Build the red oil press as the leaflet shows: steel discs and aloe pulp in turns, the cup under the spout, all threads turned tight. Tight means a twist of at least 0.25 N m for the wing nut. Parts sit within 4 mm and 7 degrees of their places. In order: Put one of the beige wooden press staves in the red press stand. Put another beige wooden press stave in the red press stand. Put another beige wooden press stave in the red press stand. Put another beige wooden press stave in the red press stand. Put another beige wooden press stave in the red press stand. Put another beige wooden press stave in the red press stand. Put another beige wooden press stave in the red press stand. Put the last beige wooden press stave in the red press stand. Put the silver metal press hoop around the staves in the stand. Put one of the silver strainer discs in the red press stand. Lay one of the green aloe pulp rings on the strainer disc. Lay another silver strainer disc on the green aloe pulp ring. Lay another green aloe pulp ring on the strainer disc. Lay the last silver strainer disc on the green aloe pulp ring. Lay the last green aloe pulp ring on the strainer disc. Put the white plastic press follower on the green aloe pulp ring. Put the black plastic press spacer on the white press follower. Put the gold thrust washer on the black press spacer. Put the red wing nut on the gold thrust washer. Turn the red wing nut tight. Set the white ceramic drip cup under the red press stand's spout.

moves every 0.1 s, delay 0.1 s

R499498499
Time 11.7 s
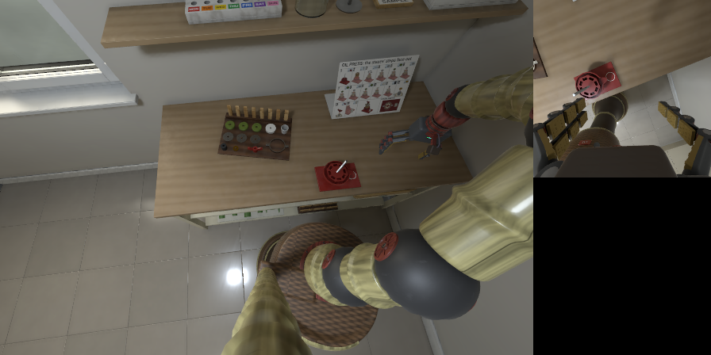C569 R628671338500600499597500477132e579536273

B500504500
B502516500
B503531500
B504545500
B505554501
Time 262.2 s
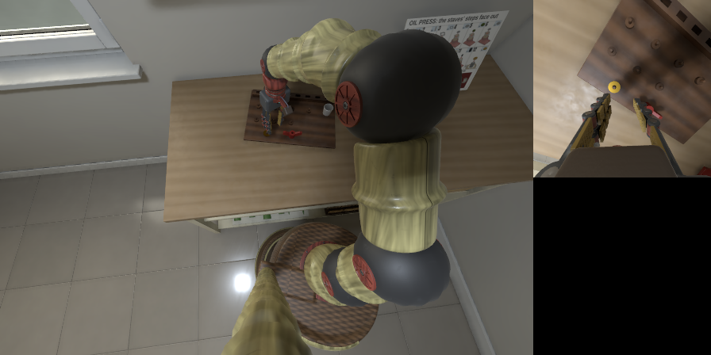C569 R507672371502600500585499552046e535544289

R487517504
R496512501
R500506500
R501501499
hold
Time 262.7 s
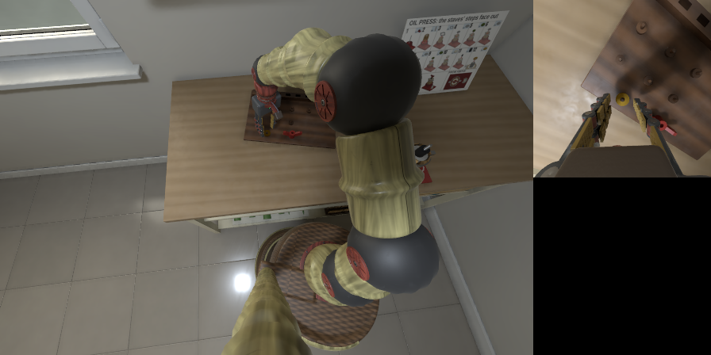C569 R503678373501600500585499553046e532547293

hold
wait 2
R502498499
hold
R502498499
hold
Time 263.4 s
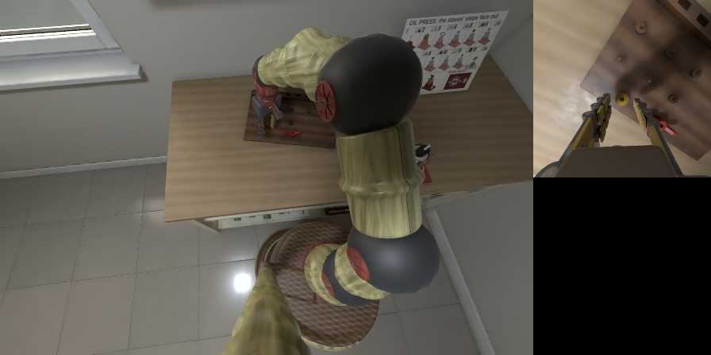C569 R503678373500600500585499553046e532547293

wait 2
R501501498
R501505498
R501511498
R501514499
R501512499
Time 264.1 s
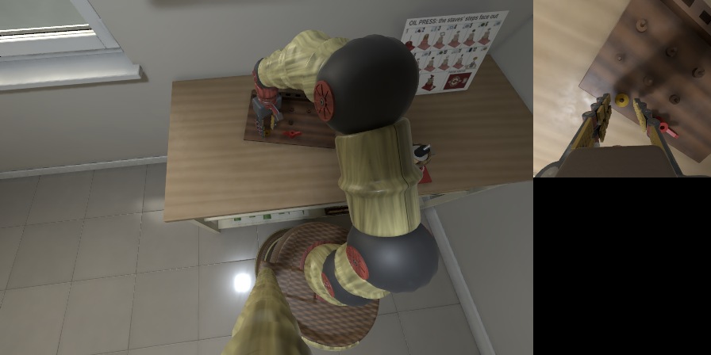C569 R503682373500600500585499553046e531549295

R501508499
R501503498
hold
hold
R500498499500500500475
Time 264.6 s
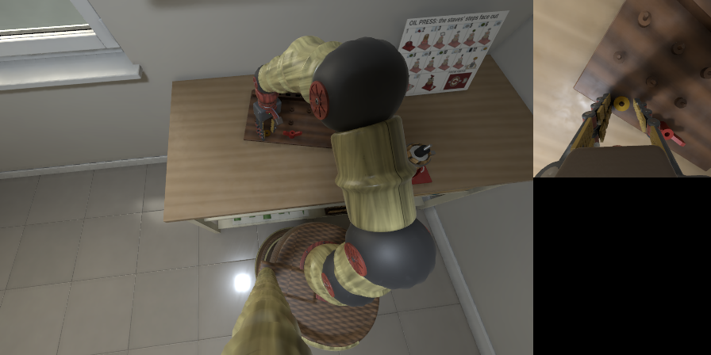C569 R504685372500600500585499553046e531550296

hold
hold
hold
hold
hold
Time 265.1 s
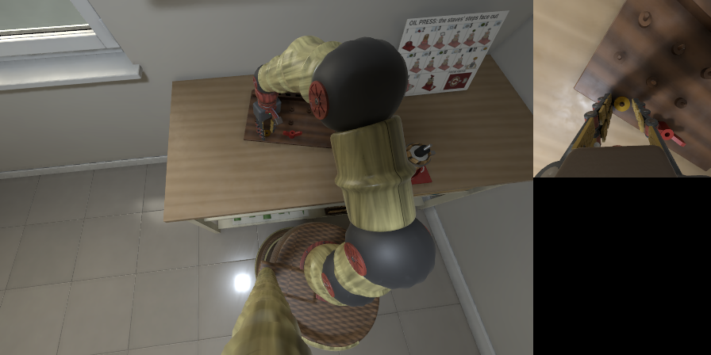C569 R503685372501600500585499553034e531550296

hold
hold
hold
hold
hold
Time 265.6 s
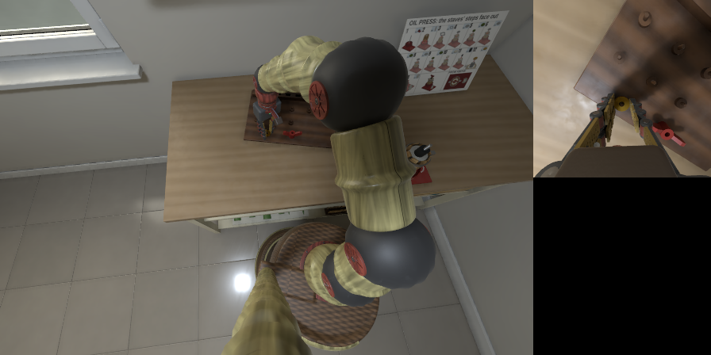C569 R503685372501600500585499553029e531550296

hold
R501493499
R502487499
R505477498
R510471495
R522471492
R535476487
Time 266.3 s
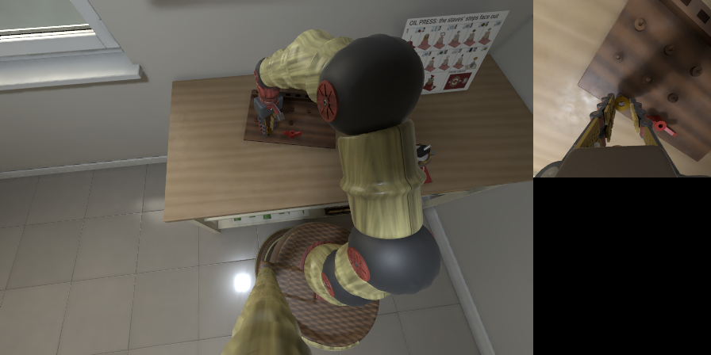C569 R506676372500600501585499553029e535544290

R547477484
R555477482
R558477480
R559477480
R559477480
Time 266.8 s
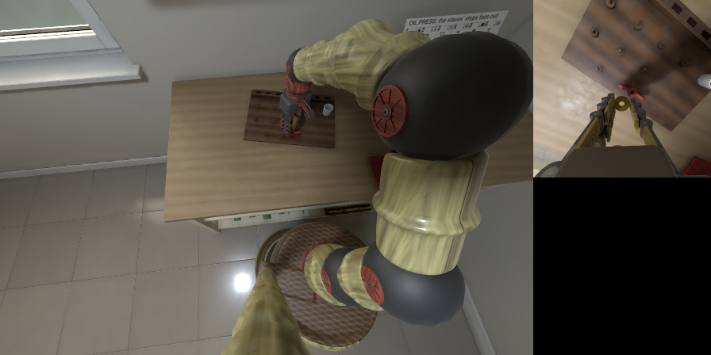C569 R531665363499600501585500553029e547536276

R559477480
R559477480
R560476480
R560477480
R560477480
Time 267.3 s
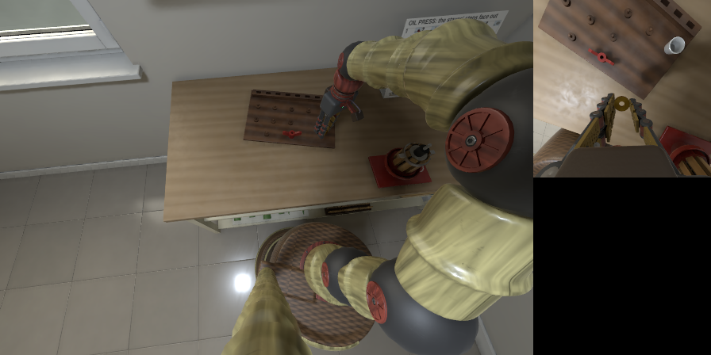C569 R561654354499600501585500552029e555531263

R560478480
R560477480
R560476481
R560477480
R560478480
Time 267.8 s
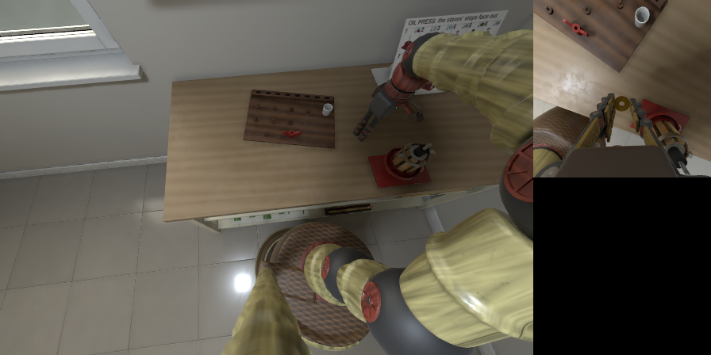C569 R591643344499600501585500552029e559528255

R560477480
R559477481
R557478481
R551481483
R543486485
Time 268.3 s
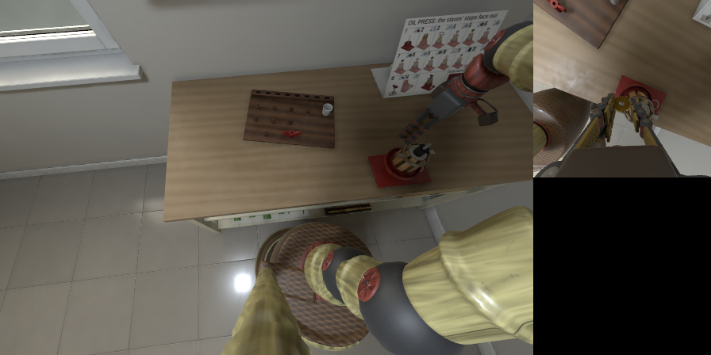C569 R620632335499600501585501552029e564528254

R531495489
R521504493
R510510496
R503510499
R499505499
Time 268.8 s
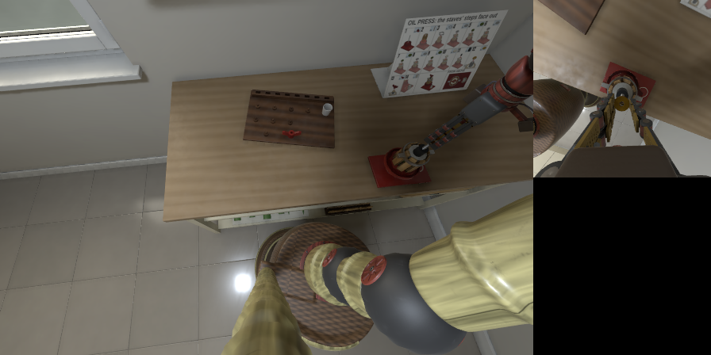C569 R632633331500600500585500552029e568529257

hold
hold
hold
hold
hold
R499499500
